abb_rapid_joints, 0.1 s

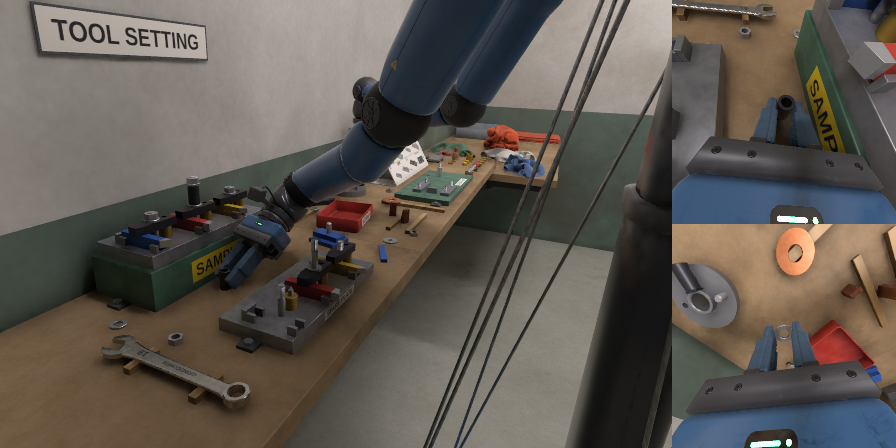R joints 26 23 76 0 -99 -86, 524 -431 100, 0 0 -100, -87 50 0, 24. L joints -30 26 37 -52 -86 -60, 529 161 20, 21 79 -58, 97 -26 0, 23. Torso joints 826. Base. Camera 46 718 375, 41 -85 -33, -90 -44 3
T_ROB_R: MoveAbsJ [26.0,22.8,76.1,0.2,-99.1,-86.0], vmax, fine, tool0;
T_ROB_R: g_MoveTo 24.2;
T_ROB_L: MoveAbsJ [-29.9,26.4,37.5,-52.3,-86.3,-60.4], vmax, fine, tool0;
T_ROB_L: g_MoveTo 22.6;
Set_torso [826.4];
Set_base [0.0,0.0,0.0];

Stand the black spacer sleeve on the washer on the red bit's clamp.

T_ROB_R: g_MoveTo 18.2;
T_ROB_L: MoveAbsJ [-29.9,26.4,37.5,-52.3,-86.4,-60.4], vmax, fine, tool0;
T_ROB_L: g_MoveTo 32.7;
Set_base [0.0,-0.1,0.0];
